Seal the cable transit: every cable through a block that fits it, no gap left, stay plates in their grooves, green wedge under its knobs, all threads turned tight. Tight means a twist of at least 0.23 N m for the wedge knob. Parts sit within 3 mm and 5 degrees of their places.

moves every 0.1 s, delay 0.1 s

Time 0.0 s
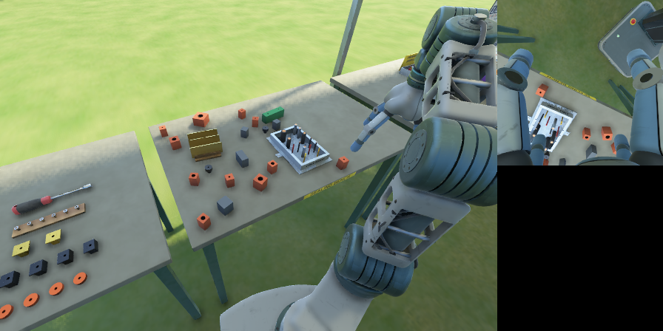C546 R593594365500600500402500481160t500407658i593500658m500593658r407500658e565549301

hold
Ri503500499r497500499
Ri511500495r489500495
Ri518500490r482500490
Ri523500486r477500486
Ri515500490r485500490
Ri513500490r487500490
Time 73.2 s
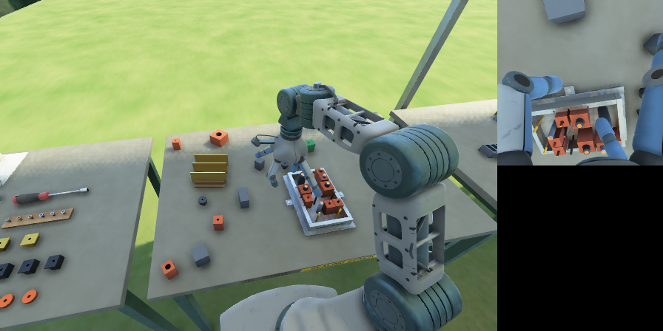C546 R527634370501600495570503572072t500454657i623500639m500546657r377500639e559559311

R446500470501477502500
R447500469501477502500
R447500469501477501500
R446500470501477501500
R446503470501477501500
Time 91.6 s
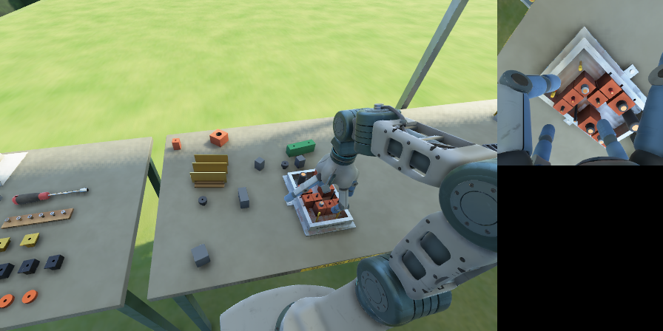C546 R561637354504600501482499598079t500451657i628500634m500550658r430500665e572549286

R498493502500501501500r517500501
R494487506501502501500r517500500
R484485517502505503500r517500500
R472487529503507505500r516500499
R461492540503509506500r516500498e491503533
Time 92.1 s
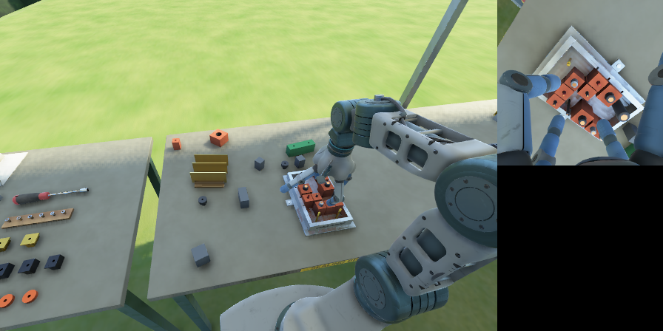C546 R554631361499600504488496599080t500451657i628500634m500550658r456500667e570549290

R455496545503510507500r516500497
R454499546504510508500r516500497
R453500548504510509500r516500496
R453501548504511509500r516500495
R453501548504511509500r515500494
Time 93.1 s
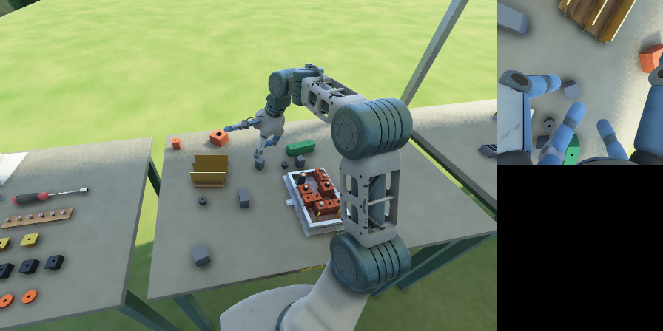C546 R505630410475595517528490596080t500451657i629500634m500550658r501500652e550559334

R454501548502510510500r513500491
R453502548502510510500r511500491
R452504548502510510500r508500492
R453508548502510510500r505500494
R455513546501510510500r504500495
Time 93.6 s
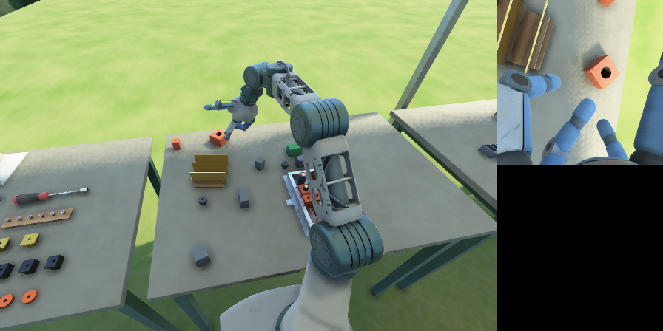C546 R481632435463590525546494589080t500451657i629500634m500550658r515500640e534572355

R463521538501509509500r503500495
R473526529501507508500r503500495
R486522517502505506500r502500495
R495517508r502500495
R500508502501501502500r502500495
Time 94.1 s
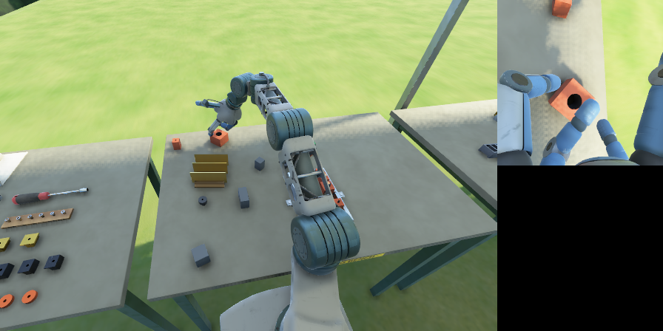C546 R468642447457585529555500583080t500451657i629500634m500550658r519500634e525583364

Rr502500495
Rr502500495
Rr502500495
Rr502500495
Rr501500495
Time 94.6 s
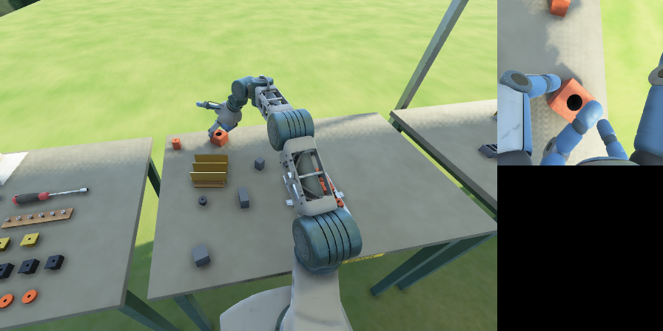C546 R468643448456585530556500583080t500451657i629500634m500550658r522500626e526584364

Rr501500495
Rr501500495
Rr501500495
Rr501500495
R499503500r501500495
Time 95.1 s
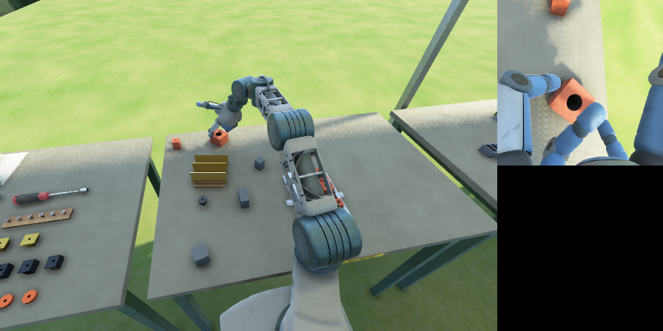C546 R468643448456585530556500583080t500451657i629500634m500550658r524500618e526583364

R499510502r501500495e501508502
R499516502r500500495
R500518502r500500495
R499515500r500500495
R499510500r500500495
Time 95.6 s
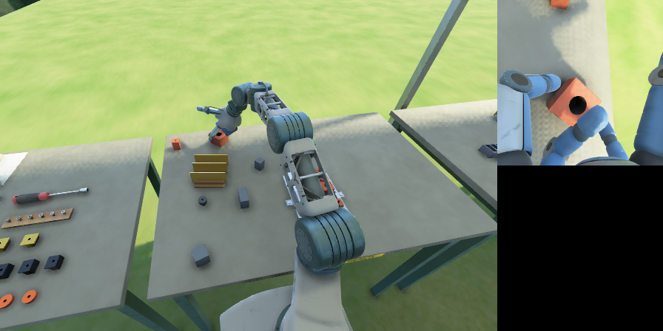C546 R468650448456585530556500583080t500451657i629500634m500550658r524500611e526587365

R501505500r500500495
Rr500500495
R500500500r500500495
Rr500500495
Rr499500495
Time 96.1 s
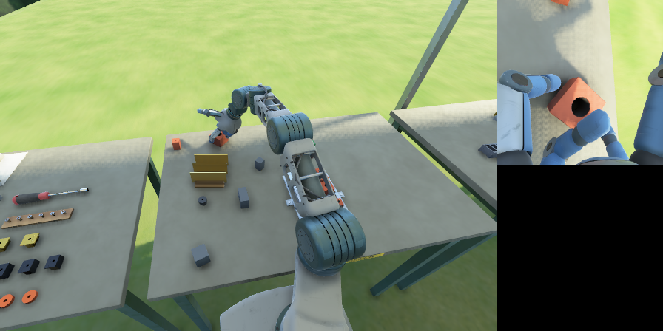C546 R468651448456585530556500583080t500451657i629500634m500550658r524500603e526587365

Rt500508500m500491500r499500495
Rt500514500m500490500
Rt500513500m500490500
Rm500491500r500500499
Rt500505500
Rt500505500m500492499
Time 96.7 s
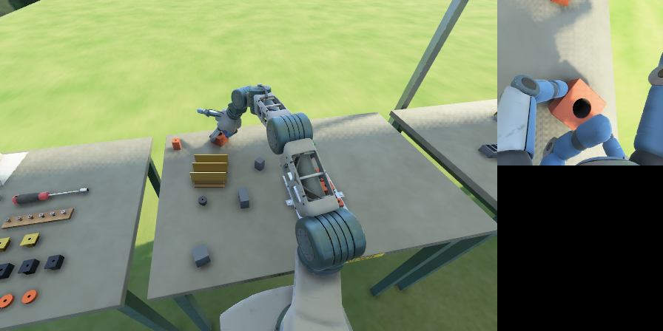C546 R468651448456585530556500583056t500464658i629500634m500539658r524500599e526587365

Rt500507499m500489498
Rt500507498m500487497
Rt500508497m500486496
Rm500485496
Rt500509496
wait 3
R500496500
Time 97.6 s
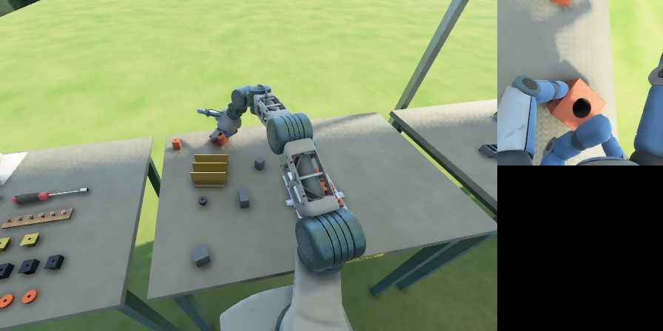C546 R468651448456585530556500583054t500465657i629500634m500538659r524500599e526587365

R501489500
R502476498500502499500
R507466493499505499500
R521464482499508499500
R537468471499511499500
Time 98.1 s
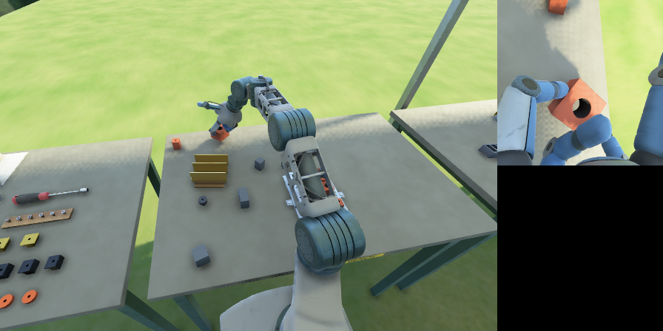C546 R472640445459585532561500579054t500465657i629500634m500538659r524500599e529579360

R547476463498513499500
R548485460498513499500
R548493460498513498500
R549496460499513498500e531475453
R549498459499513499500e531480454
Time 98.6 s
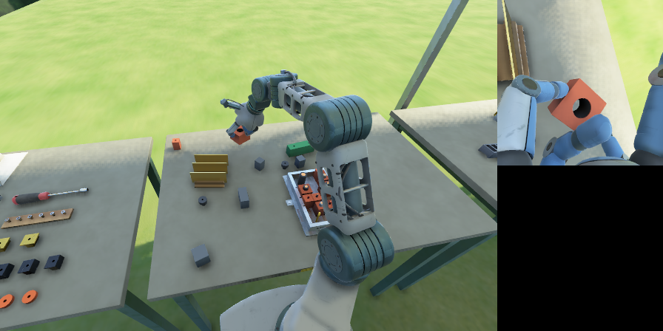C546 R497632425469586539578500562054t500465657i629500634m500538659r524500599e546559335

R550499459499514499500
R550500460499514499500
R549500460500513500500
R549500460500513500500
R549499460500513500500
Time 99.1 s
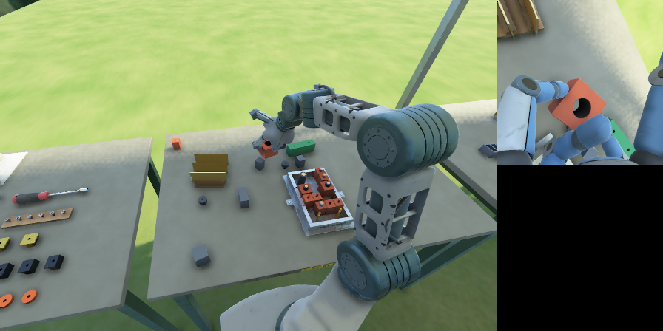C546 R523632404479586546591500541054t500465657i629500634m500538659r524500599e560551310

R549500460501513500500
R549500461501513500500
R543501465501511500500
R534503473500509501500
R521506483500506500500
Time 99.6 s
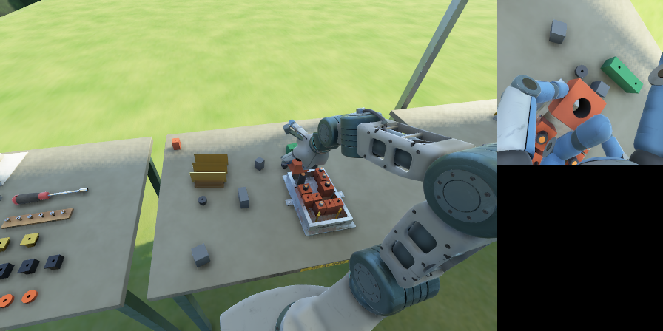C546 R547632385489585552598500521054t500465657i629500634m500538659r524500599e570549287

R510507492500503500500
R503504497
R501501500
hold
hold
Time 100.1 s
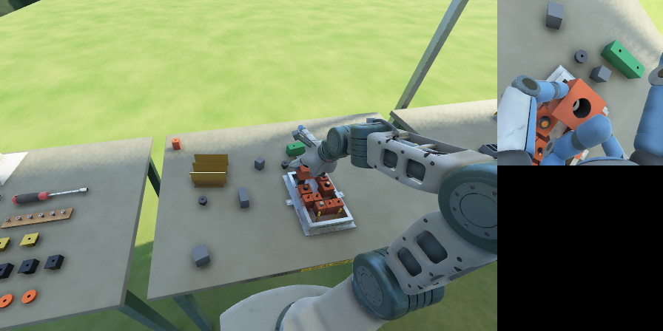C546 R550634383490585552598500519054t500465657i629500634m500538659r524500599e571549285

hold
R499499500500501499500
R498500500501501499500
R497502500502501499500
R499504499
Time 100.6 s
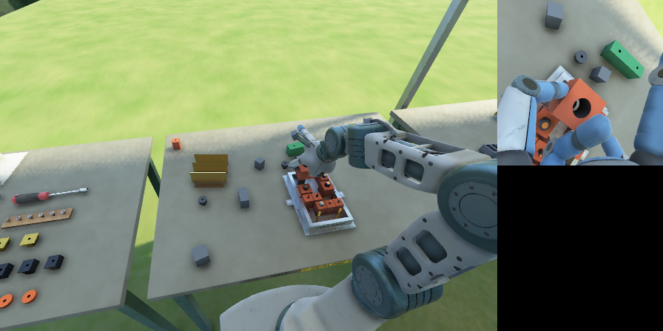C546 R549635383492584554598499517054t500465657i629500634m500538659r524500599e571549285

R500505500
R500505500
R500506499
R500506499
R500506500
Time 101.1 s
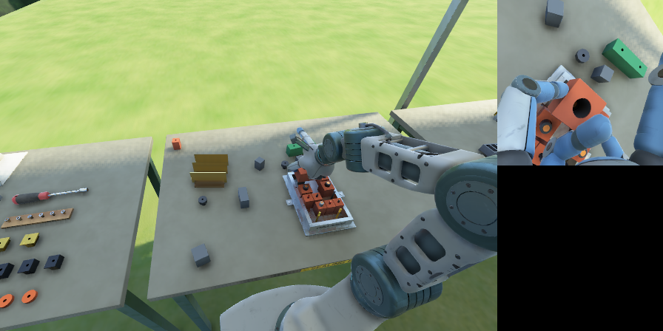C546 R549638383492584554599498517054t500465657i629500634m500538659r524500599e571549287

R500505500
R500505500
R500505500
R500506500
R500506500
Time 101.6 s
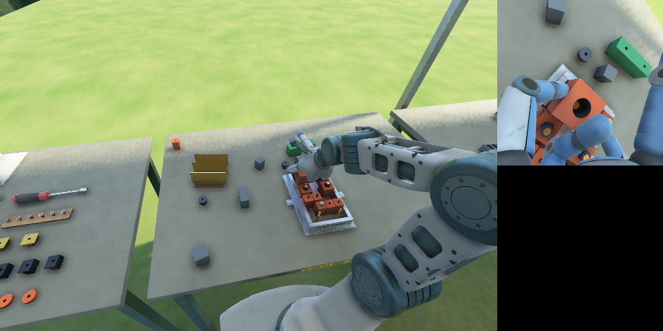C546 R549641383492584554599498517054t500465657i629500634m500538659r524500599e570549289

R500505500
R500505500
R500506500
R500506500
R501505500
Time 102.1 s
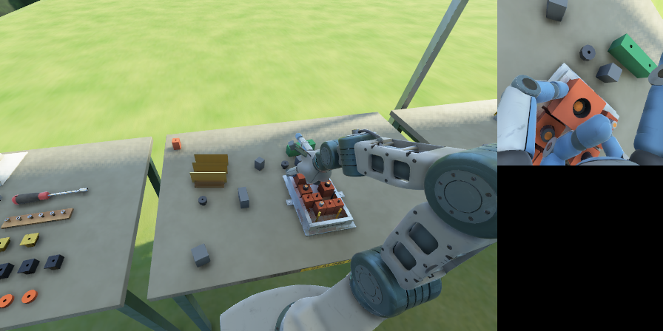C546 R549644383492584554599498517054t500465657i629500634m500538659r524500599e569549291

R501505499
R501505500
R500505500
R500503500
hold
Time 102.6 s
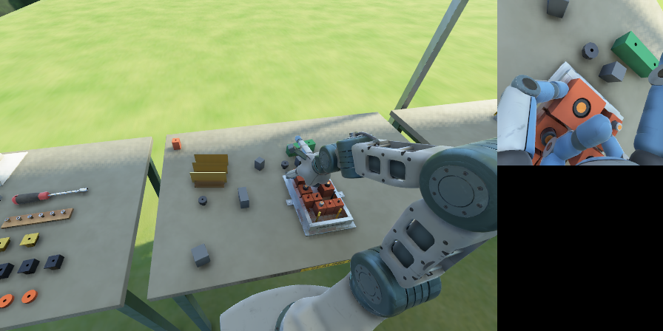C546 R549647383492584554599498517054t500465657i629500634m500538659r524500599e569549292

hold
Rt500491500m500509500
Rt500486500
Rt500484500m500509500
R500500500t500492500m500506499
R500501500t500501500m500501499
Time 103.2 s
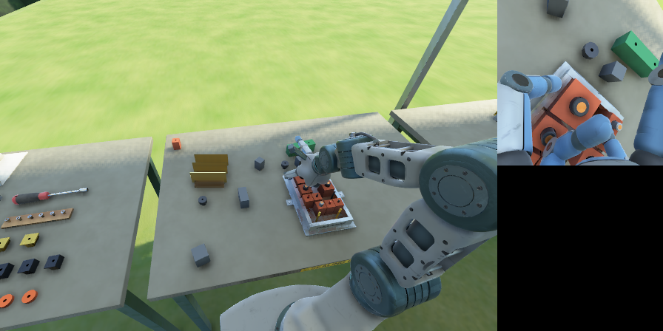C546 R549646383492584554599498517078t500450657i629500634m500547659r524500599e569549292

Rt500505500m500499499
hold
Rm500498500
hold
Rm500499500
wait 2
R500492500
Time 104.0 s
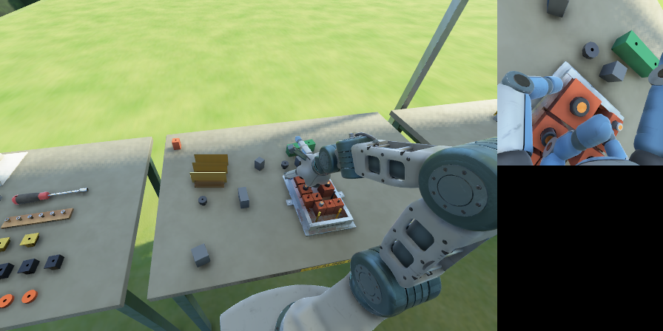C546 R549647383492584554599498517072t500455657i629500634m500545658r524500599e569549292

R498484501
R487478505
R472478512
R457484519500501500500
R446492523501501500500
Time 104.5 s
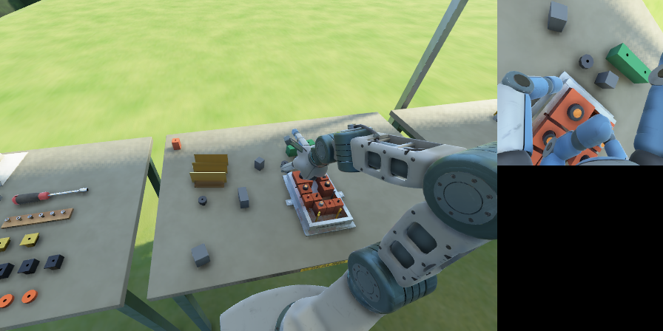C546 R541638387492584554599499517072t500455657i629500634m500545658r524500599e567549294

R441497525
R440499525501501500500
R441500525
R441500525e463508534
R442500525502500501500
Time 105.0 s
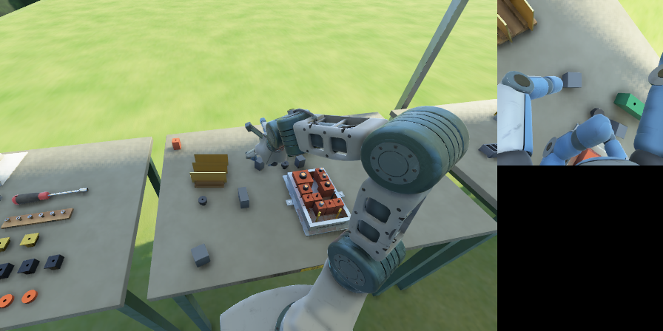C546 R511637400493584554599499515072t500455657i629500634m500545658r524500599e549551313

R442500524502501501500
R441500525
R441500525
R442499525502500500500
R441499525502500501500
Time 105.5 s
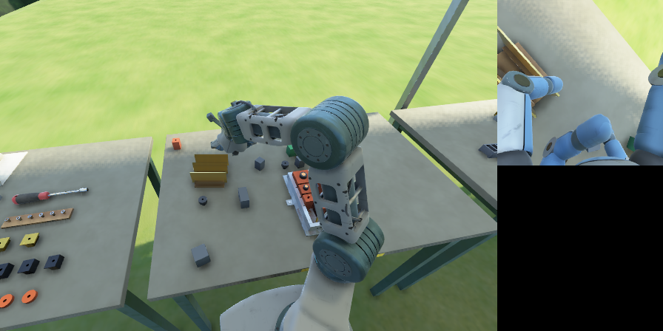C546 R480637413493583555599499514072t500455657i629500634m500545658r524500599e525557328

R441500525502501501500
R442500525
R442500525
R442500526502500500500
R442501526
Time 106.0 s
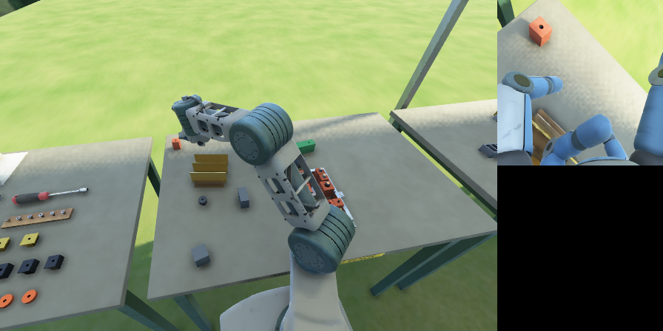C546 R449637426493582556599499513072t500455657i629500634m500545658r524500599e497570340

R443503525502500501500
R450507523502501501500
R461511519
R477513511
R491511506
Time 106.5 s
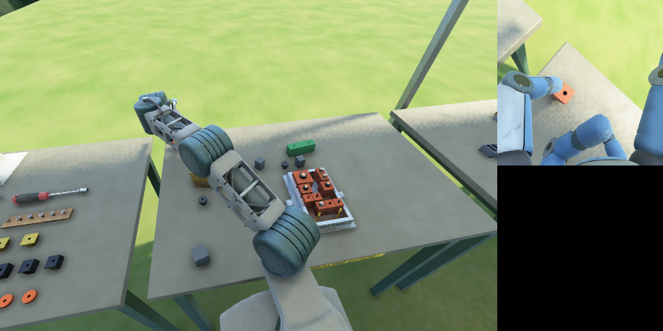C546 R424640436493582557599500512072t500455657i629500634m500545658r524500599e472588345

R499506504
hold
hold
R501499500
hold
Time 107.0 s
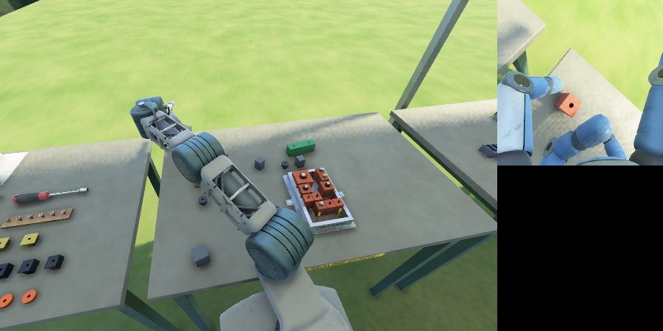C546 R422643438493581558599500512072t500455657i629500634m500545658r524500599e471590346

R500504501
R500511502
R500516503
R500517502
R499514501
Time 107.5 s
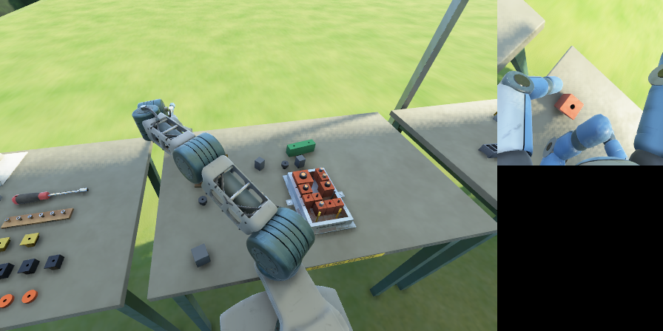C546 R423647438493581558599500512072t500455657i629500634m500545658r524500599e471591347

R499509500
R500504500
hold
hold
R500500500
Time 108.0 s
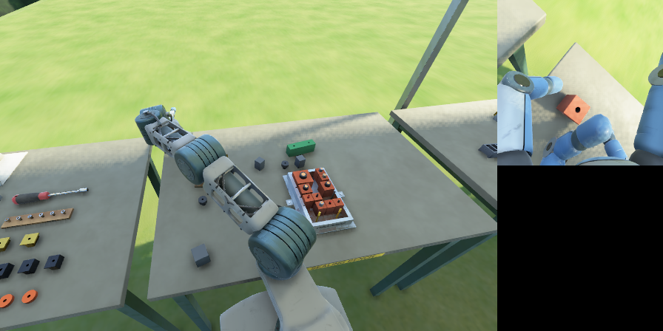C546 R422651438493581558599500512072t500455657i629500634m500545658r524500599e472592347

hold
Rt500509501m500490500
Rt500510503m500494502
Rt500510503m500494502
Rt500513501m500494502
Rt500516498m500492501
Rm500491500
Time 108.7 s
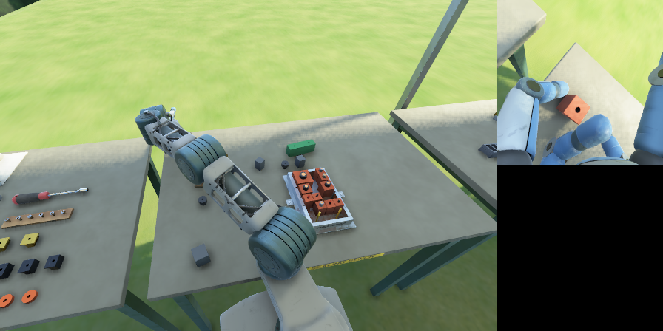C546 R422651438493581558599500512048t500470660i629500634m500537660r524500599e472593347

Rm500489498
Rm500489498
Rm500490498
Rm500492498
Rt500502499m500489496
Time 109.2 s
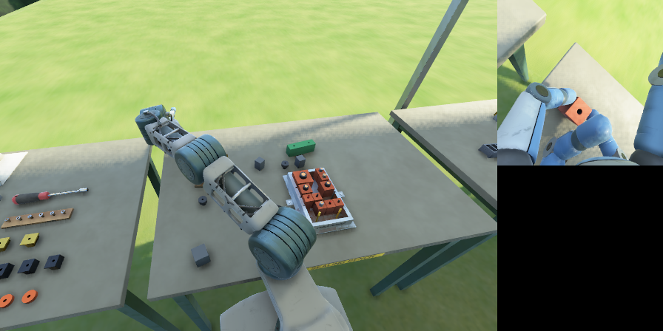C546 R422651438493581558599500512027t500479658i629500634m500524659r524500599e472593347

Rt500504498m500487495
Rt500506498m500486495
Rt500508497m500486494
Rt500514496m500487495
Rt500516496
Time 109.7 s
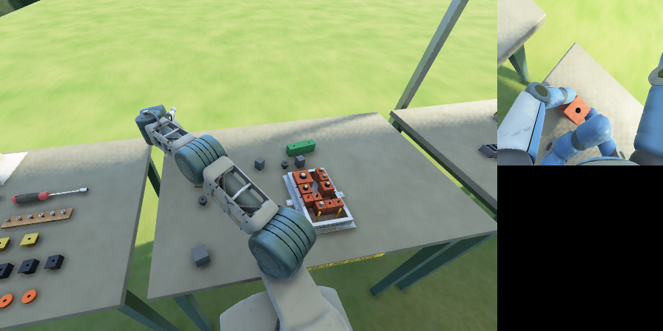C546 R422651438493581558599500512024t500478658i629500634m500522659r524500599e472592347

Rt500516495
Rt500518493
Rt500517491m500485494
Rt500515490m500485494
hold
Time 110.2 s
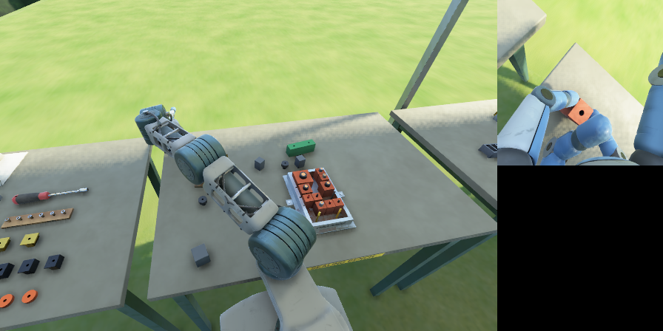C546 R422651438493581558599500512023t500486657i629500634m500528661r524500599e472592347

hold
hold
hold
R500496500
R501490499
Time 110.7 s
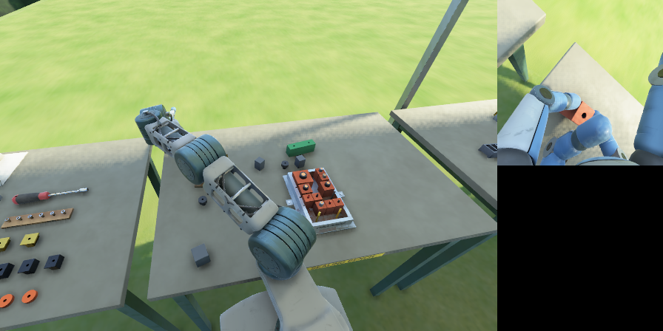C546 R422651438493581558599500512023t500488654i629500634m500530662r524500599e472592347

R503475498
R508464495
R524460488e528468492
R543466480500499500500
R558476476
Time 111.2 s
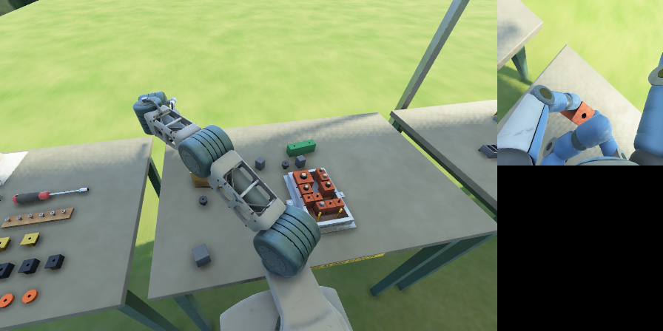C546 R429636435493581559599500512023t500488654i629500634m500530662r524500599e477584345

R561486472
R560494469499499500500
R562497469
R563499469
R562500469499499500500
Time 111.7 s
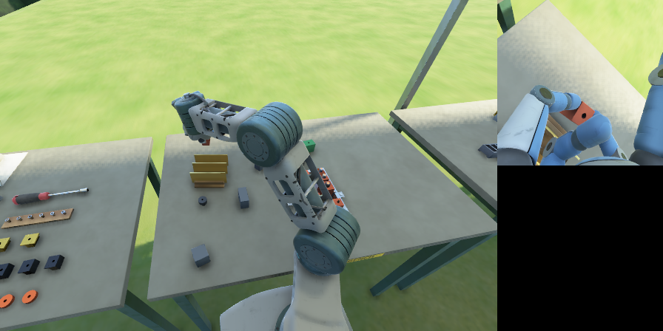C546 R463631418492580559599500514023t500488654i629500634m500530662r524500599e516561331

R562501470
R563501470
R562501470
R562500469499499499500
R562500469
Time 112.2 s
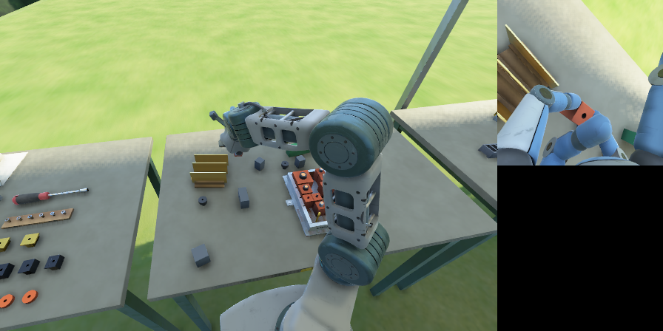C546 R496631402491580559599500515023t500488654i629500634m500530662r524500599e544551314

R562501470
R561501470
R562501470
R562500470499499500500
R562500470
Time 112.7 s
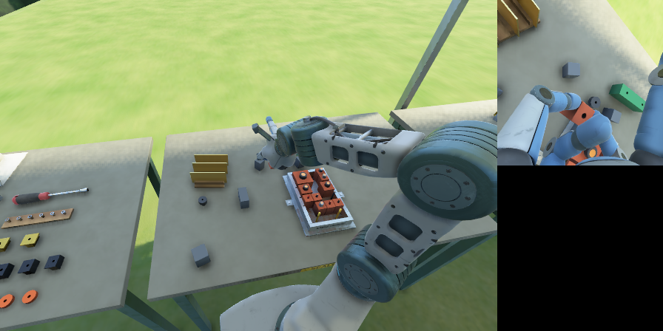C546 R528631387490580559599500516023t500488654i629500634m500530662r524500599e567549292

R562500470
R561501470499499500500
R561501470
R560500471e503500460
R553502475e499498471
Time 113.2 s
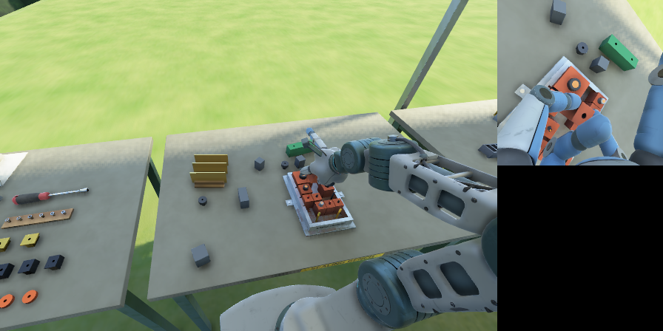C546 R560631371489580559598500518023t500488654i629500634m500530662r524500599e576550267

R542505479e497498482
R526508488
R512509494
R504506498
hold
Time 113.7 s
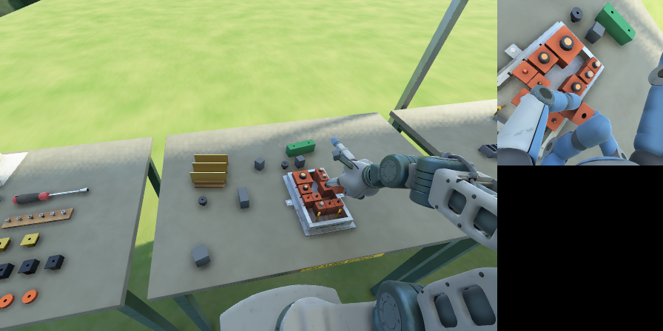C546 R572634365489581558598500518023t500488654i629500634m500530662r524500599e575549263

hold
hold
hold
R494500501500502498500
R489500502500505496500
R491500501
